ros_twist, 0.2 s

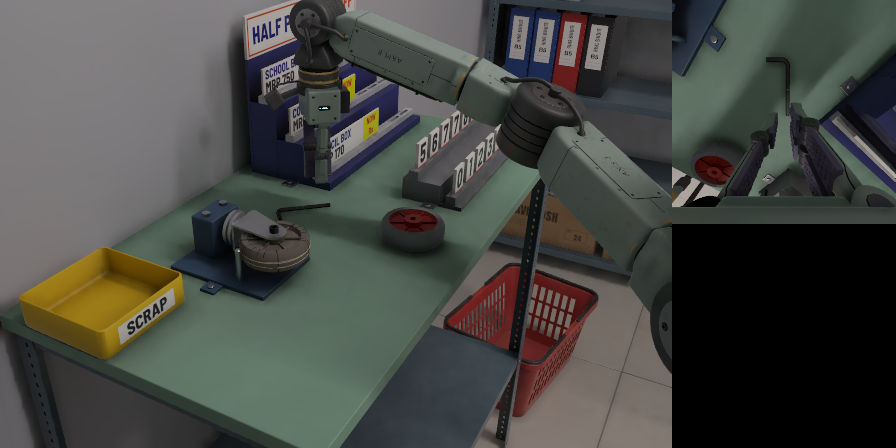R 689 -464 74, 0 1 -100, 31 -95 -1, 16. Base. Camera 562 602 559, 8 -87 -48, -100 -9 0

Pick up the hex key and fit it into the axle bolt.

twist: {linear: {x: 0.006, y: 0.003, z: -0.010}, angular: {x: -0.02, y: 0.01, z: 0.03}}
gripper: {position: 0.016}
cmd_vel: {linear: {x: 0.000, y: 0.000}, angular: {z: 0.00}}
